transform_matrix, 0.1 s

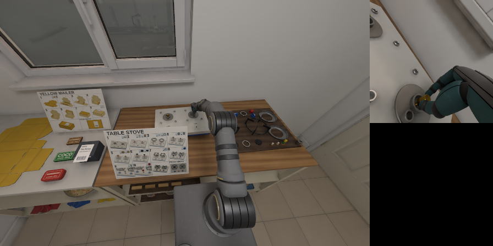R 701 15 96, 16 0 -99, 95 25 16, 3, tips 14 28 104, 14 51 105, 6 38 53. Base. Head -6 49. Camera 18 151 753, 66 -7 -75, -10 -100 0
matrix: -0.250 0.954 0.165 0.701 0.967 0.253 0.001 0.015 -0.041 0.159 -0.986 0.096; gripper: 0.003; thumb: 0.014 0.028 0.104; index: 0.014 0.051 0.105; middle: 0.006 0.038 0.053
base: 0.000 0.000 0.000
head: -0.099 0.851

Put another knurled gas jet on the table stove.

matrix: -0.249 0.954 0.164 0.701 0.968 0.253 0.002 0.016 -0.040 0.160 -0.986 0.091; gripper: 0.000; thumb: 0.014 0.038 0.101; index: 0.015 0.042 0.102
